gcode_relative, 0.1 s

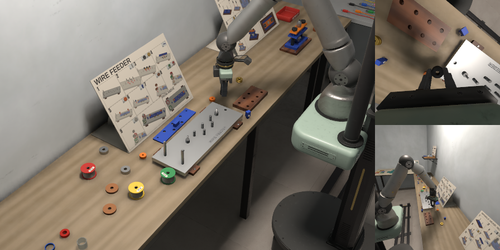R 462 134 81, 0 0 -100, -61 79 0, 28. Base. Camera -333 1532 1201, 44 -64 -63, -82 -57 0

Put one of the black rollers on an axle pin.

G91 G1 X-1.9 Y23.4 Z2.0 A0.0 B0.0 C0.0 S18.2
